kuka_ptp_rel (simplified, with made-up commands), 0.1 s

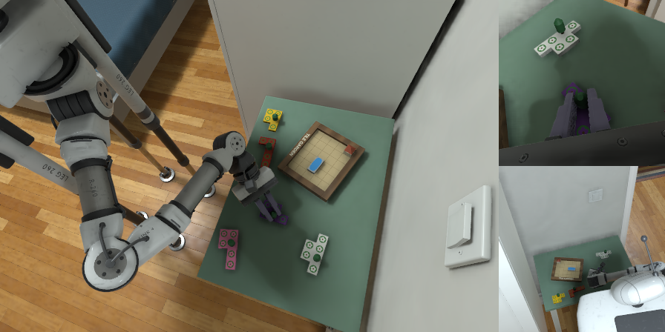R joints 52 81 -116 134 -158 101 116, 677 12 810, 65 -36 -67, -48 -88 0, 16. Torso joints 637. Camera 810 -165 1577, -30 33 -90, 89 44 -13

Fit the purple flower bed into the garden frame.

PTP_REL {A1 -0.07, A2 0.48, A3 0.34, A4 0.27, A5 0.58, A6 0.08, A7 0.13}
GRIP(0.0)
